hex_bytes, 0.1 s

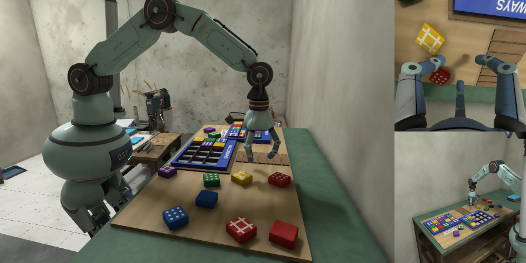R 180 289 670, -1 100 0, 65 0 76, 65, tips 0 -40 147, 35 20 146, -36 21 146. Base. Camera 366, -1 29 96, 100 5 0

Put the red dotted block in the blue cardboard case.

6EF7BA81280E7F987289F800800800800800800800800800800800800
